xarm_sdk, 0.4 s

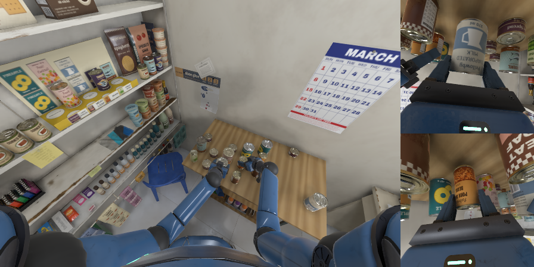R 579 -283 92, 62 30 -72, -44 90 0, 52. L 539 -132 125, 71 -33 -62, 42 91 0, 72. Base. Head 0 49. Camera 110 -1 903, 66 0 -75, 0 -100 0
right.set_servo_cartesian([579.1, -283.0, 91.5, -179.8, 43.7, -153.7])
right.set_gripper_position(469)
left.set_servo_cartesian([539.0, -132.0, 125.1, 179.9, 51.7, 155.0])
left.set_gripper_position(652)
base.move(0.0, 0.0, 0.0)
head.move(0.0, 48.8)

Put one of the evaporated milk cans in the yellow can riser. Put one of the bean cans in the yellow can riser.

right.set_servo_cartesian([577.4, -273.4, 155.0, -180.0, 44.1, -155.3])
right.set_gripper_position(382)
left.set_servo_cartesian([556.0, -116.6, 223.5, 180.1, 52.3, 166.1])
left.set_gripper_position(570)
base.move(-0.1, -0.1, 0.0)
